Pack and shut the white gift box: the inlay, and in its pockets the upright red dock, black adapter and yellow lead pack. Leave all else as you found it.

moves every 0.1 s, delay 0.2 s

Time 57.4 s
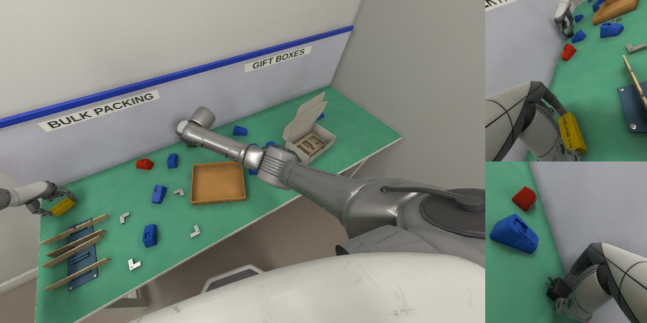C554 R441670403506597526407496535013t515530634i516573635m507547576r489543568e527612326 L334669323501600500447501415040t512489634i517414635m507452568r489453560e365605230 E482554

Rt501516495m500500497r500501497 Lt500489500
R501498499t501517496m500500497r500501497 L501497500t500488500
R503492499t501517496m500500497r500501497 L502490500t500488499
R507485497t501517496m500500497r500501498 L503483499t500488499
R518481493t501517495m500501498 L508478498501495500500t500488499
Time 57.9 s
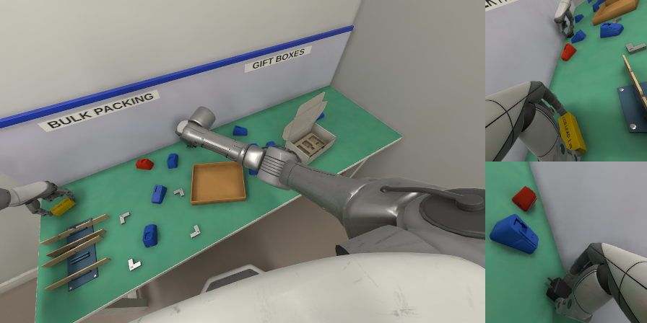C554 R441669403506597526407496535013t515530634i517573635m507547572r489544563e527612326 L334669323501600500447501415040t512489634i517414635m507452568r489453560e365605230 E482554

R531482488500499501500t501517495i502484496m500501498r500502499 L515477498501490500500t500489499
R544483484501496501500t501517495m500501499 L522478497502486499500t500489499
R552484481502491501500t501517495 L525480497502483499500t500489499
R556486480502487501500t501516495 L527482497503482499500t500488499
R557487480502484502500t501516495i502483495 L527482497503482499500t500488499
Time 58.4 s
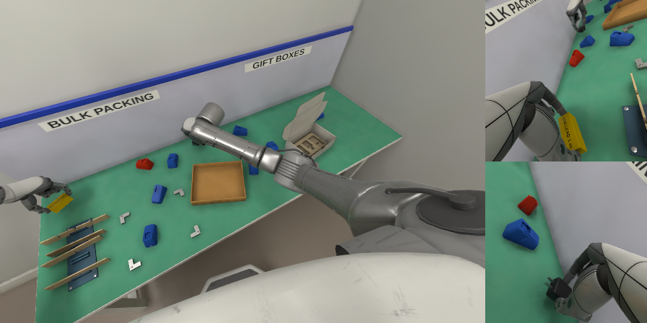C554 R454660398504596528405494532014t515530634i517573635m507548568r489547560e549619324 L341658322501600502461502408040t512489634i517414635m507452568r489453560e364606218 E482554

R557488481502483503500t501516495 L527482497503482499500t500489499e514517482
R558488481502482503500t501516495 L527483497502482500500t500489499e517520487
R558489482501482503500t501516495 L527484498502483500500t500489500
R558490482501483503500t501517496 L525485498502484500500t500488500
R558490483501483503500t501517496 L521487498502489500500t500488499
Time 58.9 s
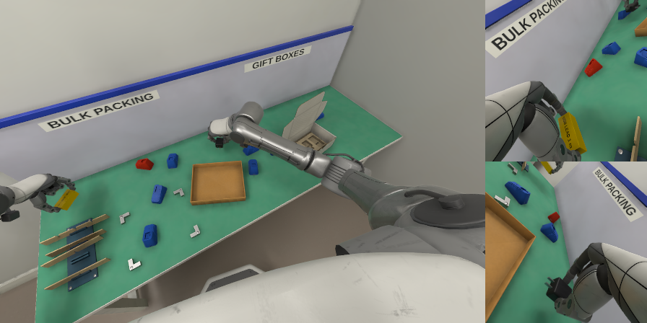C554 R482654389491594532401490503014t515530634i517573635m507548568r489547560e584616322 L354649322500600507492507401040t512489634i517414635m507452568r489453560e371614209 E482554

R559490484501482503500t501517496 L516489498501494500500t500488499
R560491485501482503500t501517495 L509493499500497500500t500489499
R560492486500483504500t501517495 L504497499t500489499
R560493488500483504500t501517495 Lt500489499
R560493491500483504500t501517495 Lt500488499
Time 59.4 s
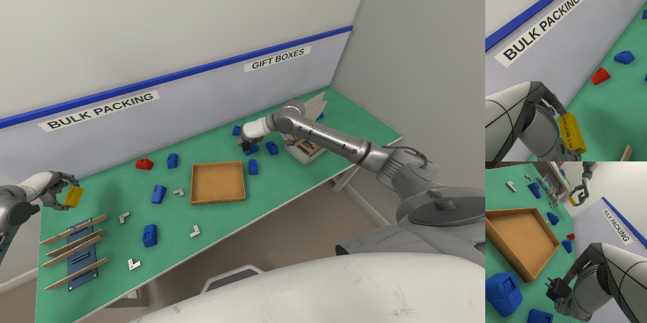C554 R511649380477592531405485473014t515530634i517573635m507548568r489547560e613601316 L361644321499600509507509401040t512489634i517414635m507452568r489453560e375618208 E482554

R561495494500483503500t501517495 Lt500488499
R561496498500483503500t501517495 Lt500489499
R560497504500484504500t501517495 Lt500489500
R559499510499486503500t501517495 Lt500489500
R556502518499491502500t501517495 Lt500488499
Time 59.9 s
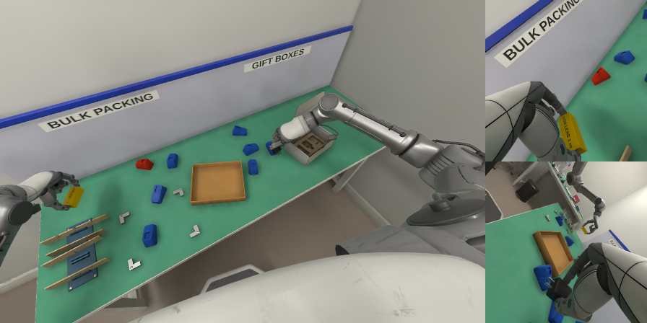C554 R538647377464590524417481448014t515530634i517573635m507548568r489547560e624593310 L361644321499600508507509401040t512489634i517414635m507452568r489453560e375618208 E482554

R553505525t501517495 Lt500488499
R549509532500499500500t501517495 Lt500488499
R544512536t501517495 Lt500489499
R536520536t501517495 Lt500489499
R528527532t501517495 Lt500489499
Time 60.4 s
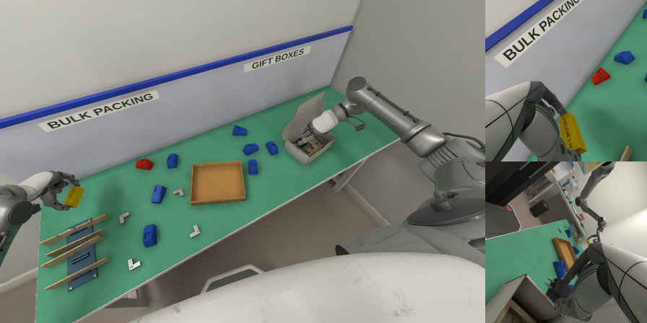C554 R565649387457589518426477437014t515530634i517573635m507548568r489547560e621591315 L361644321499600508507509401040t512489634i517414635m507452568r489453560e374618208 E482554

R516527520t501517495 Lt500488499
R507522509t501517495 Lt500488499
R502512502t501517495 Lt499489500
Rt501517495 Lt499489500
Rt501517495 Lt499488499
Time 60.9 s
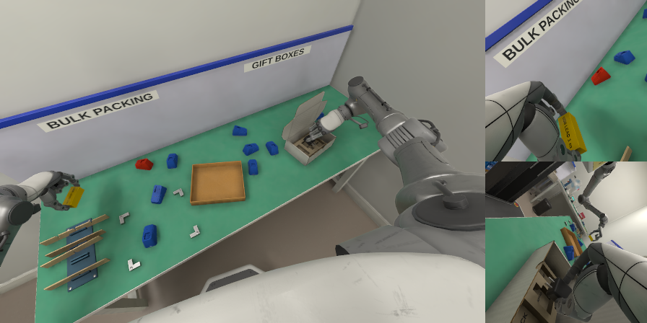C554 R578661399457589518426476437014t515530634i517573635m507548568r489547560e603591330 L362644321499600508507508401040t512489634i517414635m507452568r489453560e375618207 E482554

Rt501517495 Lt500488499
Rt501517495 Lt500488499
Rt501517495 Lt499489499
Rt501517495 L499500499t499489499
R499498498t501517495 Lt499489499
Rt501517495 L499500499t499488499
